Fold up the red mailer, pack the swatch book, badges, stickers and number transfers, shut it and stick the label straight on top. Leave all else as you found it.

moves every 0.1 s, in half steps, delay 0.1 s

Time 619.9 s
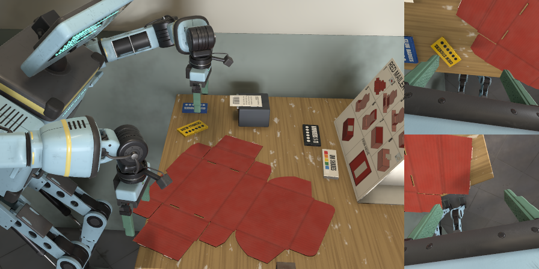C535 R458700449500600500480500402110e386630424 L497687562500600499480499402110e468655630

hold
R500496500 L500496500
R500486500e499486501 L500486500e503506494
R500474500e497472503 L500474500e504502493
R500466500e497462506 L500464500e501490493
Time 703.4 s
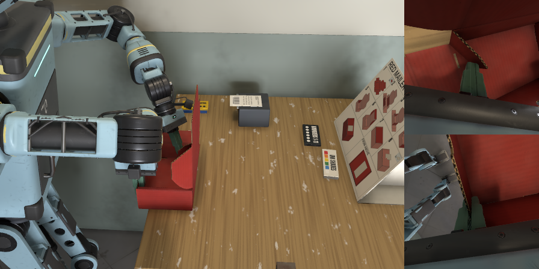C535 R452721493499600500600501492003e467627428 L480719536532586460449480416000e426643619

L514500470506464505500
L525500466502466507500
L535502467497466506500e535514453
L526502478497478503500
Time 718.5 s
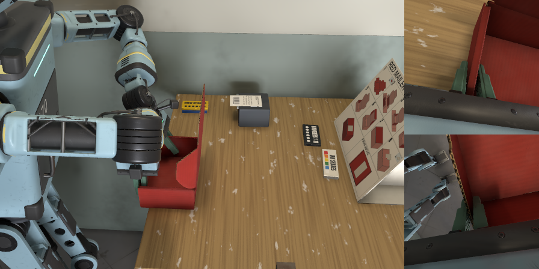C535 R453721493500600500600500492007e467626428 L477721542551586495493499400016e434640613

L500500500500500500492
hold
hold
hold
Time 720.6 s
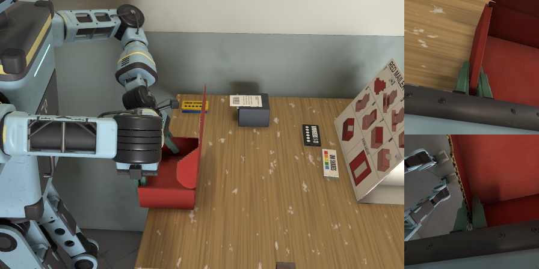C535 R453721493499600500600501492003e467626428 L477720542551586496493500400009e435639612

L499514501
L500516503
L501516501
L501520501
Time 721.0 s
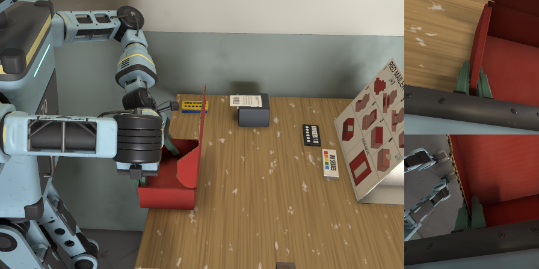C535 R453722493500600499600500492003e467627428 L477722542551586495493499400009e434640612

L501526501
L500530503
L500534503
R500498500501500501500 L500536503501500501508
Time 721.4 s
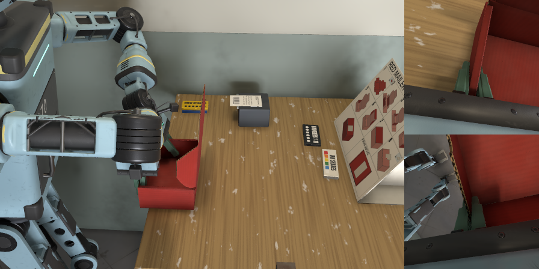C535 R453722493500600499600500492003e467627429 L477724542552586495492499400009e434641612

L500536503
L500538503
L502534504
hold
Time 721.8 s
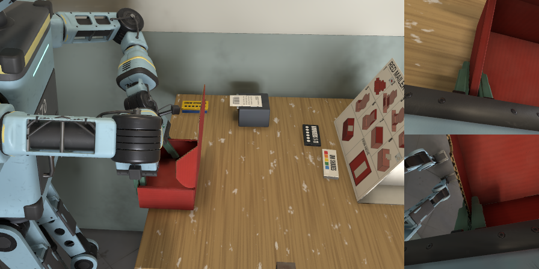C535 R452722493500600500600500492003e467627428 L476726541549587495492498400010e435642611

R503496500
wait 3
L504534504
L504536504
hold
hold
L504524504502498491490e500516494
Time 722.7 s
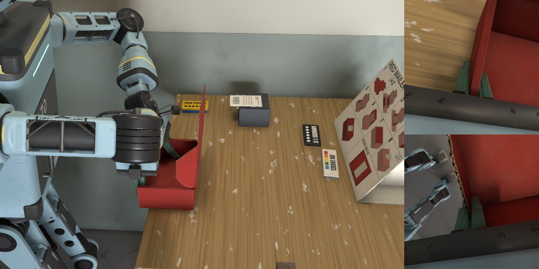C535 R452722493500600499600500492003e467627429 L476726541548588495492498400009e435642611

L504514504e500510497
L504502504e497506500
L504492501500500492535
L504490501
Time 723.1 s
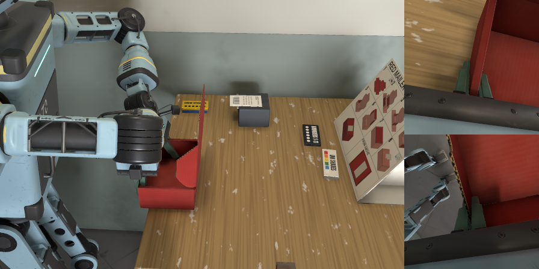C535 R453722493500600500600500492003e467627428 L476725542549587495493499400009e435642611

L501492501
L500498500
L500500500501500499500
hold
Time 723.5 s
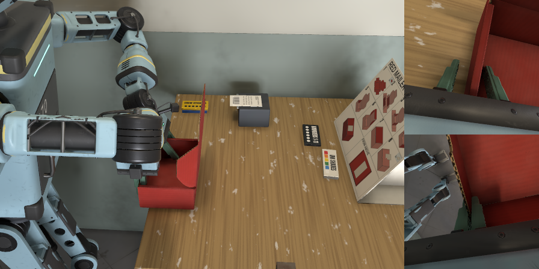C535 R453721493499600500600501492003e467626428 L477724542551586495492499400044e434641612

hold
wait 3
L499504499
hold
hold
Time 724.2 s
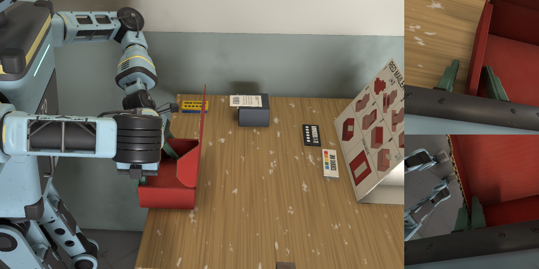C535 R453721493499600500600501492003e467626428 L477724542551586496492499400044e434641612

hold
R500502500500500500497 L496470502501500511500
R501502501 L490440502502500521500
L486432501501500525500e509436505
R500500500500500500504 L482440499503500527500e507440501
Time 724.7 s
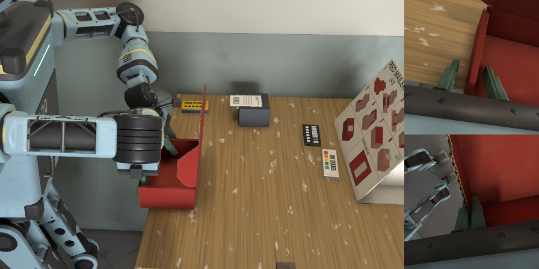C535 R453721493499600500600501492003e467626428 L476717542545589496493500400044e435636613

R501500499 L479442500503500527500e504448501
R503500497 L480444501501500525500
R505502480501506501500 L488460511498504520500
R511500458500512500500 L502468518495508509500
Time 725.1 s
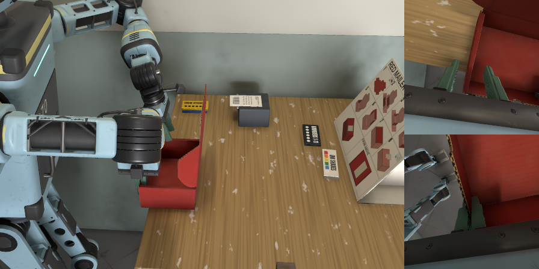C535 R453721493499600500600501492003e467626428 L471705542527596497493499400044e436625613

R513500450500514500500 L507478522493508505500
R513500450501514499500 L507478522493508505500
R513500450500514500500e492490452 L505478524493510505500
R513500450500514500500e491488454 L505476524492510506500
